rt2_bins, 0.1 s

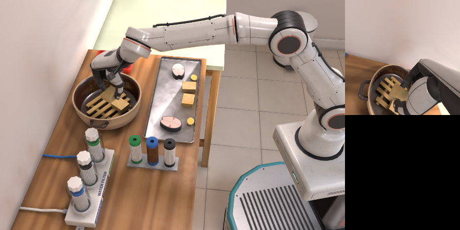R 775 -248 137, -2 -1 -100, 69 -73 0, 20, tips 21 36 176, 21 95 178, 9 62 98, -14 58 87, -31 57 79. Base. Camera 748 704 1048, -14 -65 -74, -98 19 1

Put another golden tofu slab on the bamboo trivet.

0 131 128 123 128 128 131 222 128 128 128 128 128 128 128 128 128 128 128 128 128 128 128 128 128 128
